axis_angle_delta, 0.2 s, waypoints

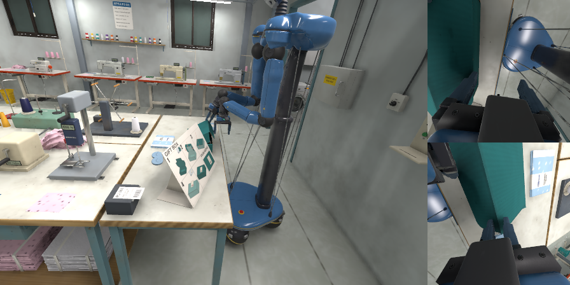R 411 -74 975, 41 3 -91, 91 7 41, 22. L 304 36 928, -1 0 -100, -100 -7 1, 91. Base. Camera 360 1358 1487, 0 -90 -44, -100 -3 7

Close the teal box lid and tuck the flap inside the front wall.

right position: 0.6 0.0 0.7; rotation: 0.03 1.00 0.00 3.2; gripper: 2.2
left position: 1.2 -0.6 -1.0; rotation: -0.48 0.72 0.50 0.4
base: 0.0 0.0 0.0
